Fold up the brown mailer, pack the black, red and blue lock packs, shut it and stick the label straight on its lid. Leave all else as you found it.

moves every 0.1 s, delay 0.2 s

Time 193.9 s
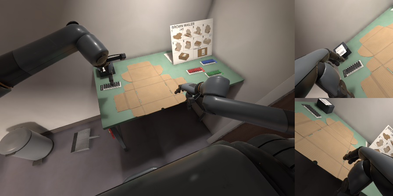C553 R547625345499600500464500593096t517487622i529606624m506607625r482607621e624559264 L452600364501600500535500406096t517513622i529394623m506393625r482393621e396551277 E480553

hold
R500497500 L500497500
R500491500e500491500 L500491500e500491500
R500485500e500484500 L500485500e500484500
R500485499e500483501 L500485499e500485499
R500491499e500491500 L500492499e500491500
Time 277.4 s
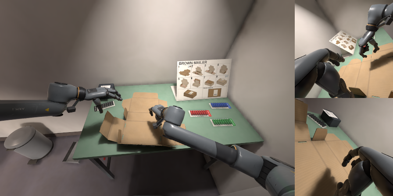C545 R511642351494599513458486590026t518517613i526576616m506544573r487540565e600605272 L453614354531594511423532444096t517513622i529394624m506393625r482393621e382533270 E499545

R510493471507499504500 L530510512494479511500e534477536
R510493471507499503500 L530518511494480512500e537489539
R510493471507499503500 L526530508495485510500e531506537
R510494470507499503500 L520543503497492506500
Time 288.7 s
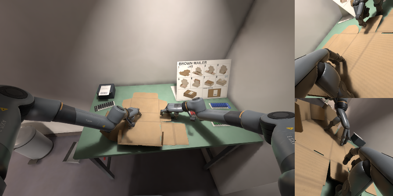C545 R532661371471595508409469526035t517511613i527582614m506544575r487540567e600576297 L479662362501600504455504411096t517513622i529394624m506392624r482393621e406559303 E499545

R490484502500500502500
R487478504500500503500
R481477504 Lt503487504
R475480504501500502500
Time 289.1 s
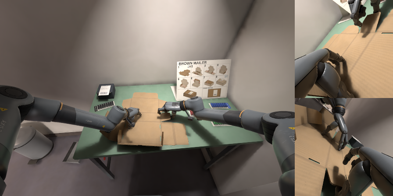C545 R527656371467594510410466526036t517510613i527582614m506544575r487540567e600576297 L479661362501600504455504411096t517513622i529394624m506392624r482393621e406559303 E499545

R471486504501500502500
R468495504500500502500 L499511499
R468502504
R479504503
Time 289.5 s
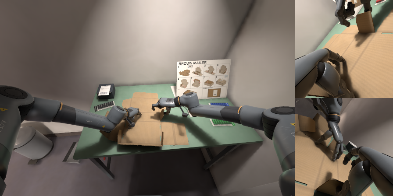C545 R516648372464593511411463526037t517510613i527582614m506544575r487540567e599573299 L479661362501600504455504411096t517512622i529394624m506392625r482393621e406559303 E499545

Rt500502499 Lm500506501
R499502502
hold
hold
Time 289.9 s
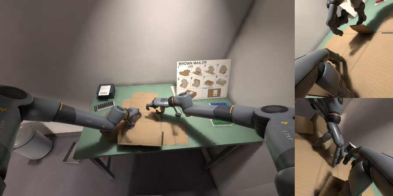C545 R508648372464593511411463526036t517511613i527582614m506544575r487540567e595574302 L479661362501600504455504411096t517512622i529394624m506392624r482393621e406559303 E499545

R489510503499500499500t499500500 Lt502488503m500506502
R478518503499500498500
R477526503499500498500t500500501
R483528503499500498500
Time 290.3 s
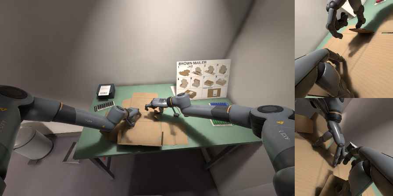C545 R505651372465593510411463526035t517511612i527582614m506544575r487540567e593575303 L478661362501600504455504411096t517512622i529394624m506392624r482393621e406559303 E499545

R491521502
R498507502 Lt502488503m500507502
R506494501501500501500
R513481501501500502500t501498502 Lt503489503
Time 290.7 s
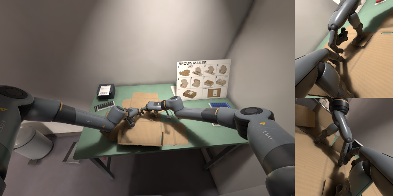C545 R499659373467594509410466526034t517512612i527582614m506544575r487540567e585581305 L478662362501600504455504411096t517512622i529394624m506392625r482393621e406559303 E499545

R521475502501501503500
R526480500 Lm500507501
R529488500
R528494501t500500499
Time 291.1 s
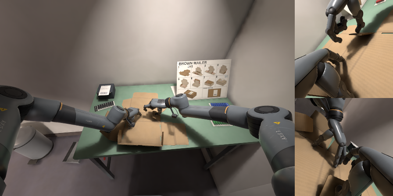C545 R506650372465593511411463526036t517511614i527582614m506544575r487540567e592576303 L479661362501600504455504411096t517513622i529394624m506392625r482393621e406559303 E499545

R528502501
R528506498 L499511499m500507502
R531502487 Lt502487504
R534496476499499499500
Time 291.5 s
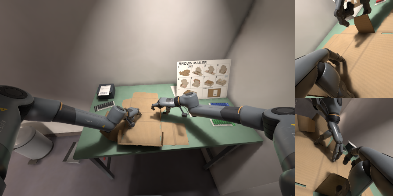C545 R519648372465593511411463526036t517511613i527582614m506544575r487540567e599573299 L479661362501600504455504411096t517513622i529394624m506393624r482393621e406559303 E499545

R535496471498498496500 Lm500507502
R534499471497497493500
R534501473497496491500
R535502473497495490500
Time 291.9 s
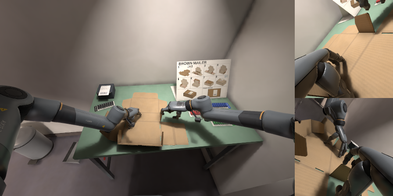C545 R533647361468594510409467525036t517511613i527582614m506544575r487540567e610568290 L478661362501600504455504411096t517512622i529394624m506392625r482393621e406559303 E499545

R535504472496495489500e511474488 Lm500508501
R533508473496496489500e509477490
R525521480497497492500
R515532488498498495500
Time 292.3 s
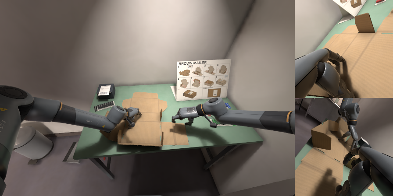C545 R549648348483598505404482520036t517511613i527582614m506544575r487540567e617557283 L479661362501600504455504411096t517513622i529394624m506393624r482393621e406559303 E499545

R507531496498499497500 Lm500508502
R502523500
R500516501
R500511502
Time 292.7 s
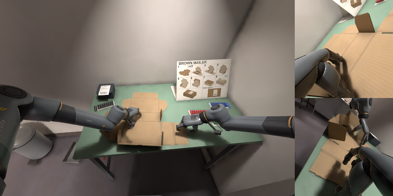C545 R556659343489599502402489518036t517511613i527582614m506544575r487540567e617558282 L479661362501600504455504411096t517513622i529394624m506393624r482393621e406559303 E499545

R499508502
R500506502
R500505502 Lt502488503
hold
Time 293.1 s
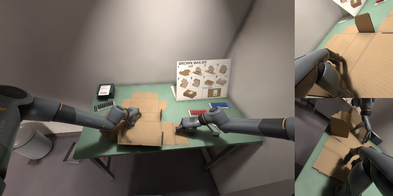C545 R555663343489599502402489518036t518511612i527582614m506544575r487540567e616561283 L479661362501600504455504411096t517513622i529394624m506393624r482393621e406559303 E499545

hold
Rt499499501
hold
Rt499499502 Lm500509502
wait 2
R498504502
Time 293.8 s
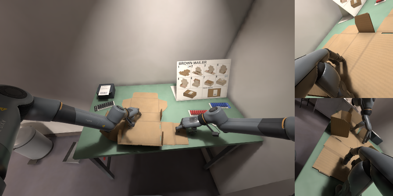C545 R556663343490599502402490518036t518511612i527582614m506544575r487540567e616561284 L479661362501600504455504411096t517513622i529394624m506392624r482393621e406559303 E499545

R495503502500499501500
R492503502t499500501
R491503502
R491504502t499501501 Lm500509502
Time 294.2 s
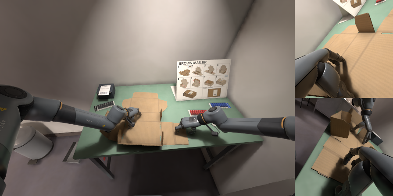C545 R554662343490599502402490517037t517509613i527582614m506544575r487540567e616561284 L479661362501600504455504411096t517513622i529394624m506393625r482393621e406559303 E499545

R492504502
R495502501
R498500501t500502500
R499499501t501502500
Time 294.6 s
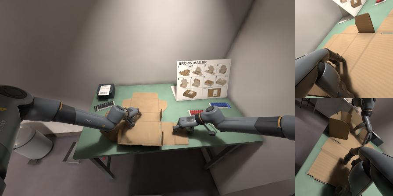C545 R551662343490599502402490517037t516509613i527582614m506544575r487540567e615561285 L479661362501600504455504411096t517513622i529394624m506393625r482393621e406559303 E499545

R499497502 Lt503487504m500509502
R500498502500500500500t501501499
Rt501501499
hold
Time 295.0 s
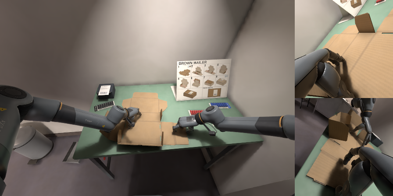C545 R551661343489599502402489517036t516510614i527582614m506544575r487540567e615561285 L479661362501600504455504411096t517513622i529394624m506393625r482393621e406559303 E499545

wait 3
R499501501
R498500501t501501499
Lt502487504
Lm500509501
Rt501501500
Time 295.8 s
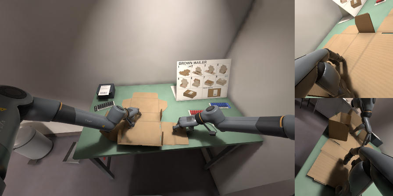C545 R551661343490599502402489517036t517510613i527582614m506544575r487540567e616560284 L479661362501600504455504411096t517513622i529394624m506393625r482393621e406559303 E499545

hold
R503501501
R511500501 Lm500508502
R513500502
R507500502
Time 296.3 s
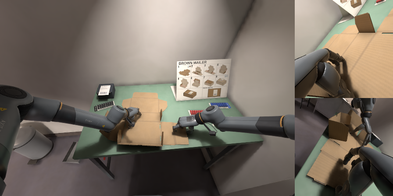C545 R551661342490599502402489517036t517511613i527582614m506544575r487540567e616560284 L479661362501600504455504411096t517513622i529394624m506393624r482393621e406559303 E499545

Lt502488503
Rt499500500
hold
R499504502
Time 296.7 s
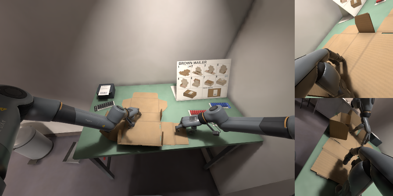C545 R555660343490599502402489517035t518511613i527582614m506544575r487540567e617560283 L479661362501600504455504411096t517513622i529394624m506393624r482393621e406559303 E499545

R496509502
R493509502
R491505502
R491502502
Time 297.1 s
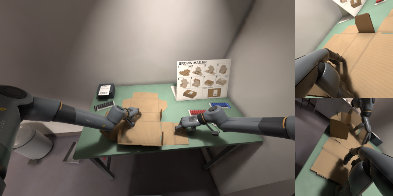C545 R554662343490599502402489517035t517511613i527582614m506544575r487540567e616561283 L479661362501600504455504411096t517513622i529394624m506393624r482393621e406559303 E499545

R492502502t500499500
R494501502
R495500502t501501500
R497498501
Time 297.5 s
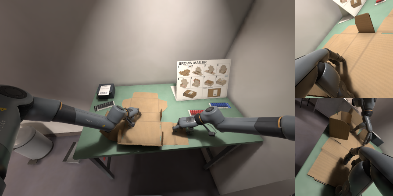C545 R551662343490599502402490517037t517510613i527582614m506544575r487540567e615562285 L478661362501600504455504411096t517513622i529394624m506393624r482393621e406559303 E499545

R497497501t501503500
R497497501
Rt501504499
hold
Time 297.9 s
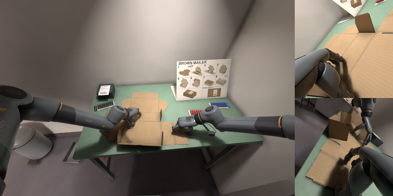C545 R550661343490599502402490517038t517508614i527582614m506544575r487540567e615561285 L478661362501600504455504411096t517513622i529394624m506393624r482393621e405559303 E499545

Rt501504498
R497501502t501505498 Lt502487504
Lm500508502
Rt501505498 Lt502486503
hold
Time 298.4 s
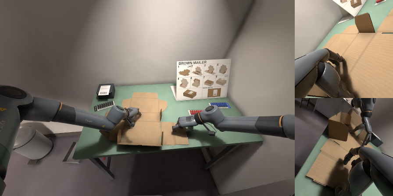C545 R550661343490599502402490517037t517509613i527582614m506544575r487540567e615561285 L478661362501600504455504411096t517513622i529394624m506393624r482393621e405559303 E499545

R495499501
R495497501500500503500t501505498
R495495501501500509500 Lt503487504
R496492501502500512500 Lt503488503
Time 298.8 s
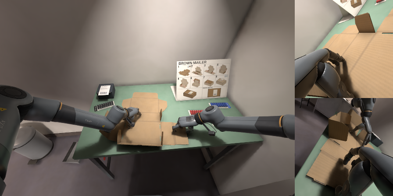C545 R550661343490599502402490517037t517510613i527582614m506544575r487540567e615560285 L478661362501600504455504411096t516513622i529394624m506393625r482393621e405559303 E499545

R496490502502500512500 Lt503489503
R495489502502500512500
R494489502502499511500t500506498 Lt504490503
R493489502502499510500 Lt504491502
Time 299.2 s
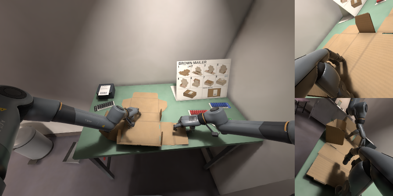C545 R550657343476597505405476517036t518510613i527582614m506544575r487540567e618563280 L478661362501600504455504411096t516513622i529394624m506393625r482393621e405559303 E499545

R492490502501500509500
R491492502501500507500 Lt504492502m500507502
R490493502t499505499 Lt504493502
R489494503 Lt504494501
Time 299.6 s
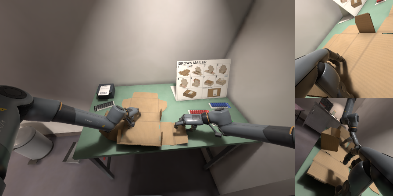C545 R549652343463593507409463516036t518511612i527582614m506544575r487540567e619565277 L478661362501600504455504411096t516513621i529394624m506394625r482393621e405559303 E499545

R488495503t499505500 Lt504495501
R488495503
R488496503 Lm500507501
R490499503t499504501 Lt504495501
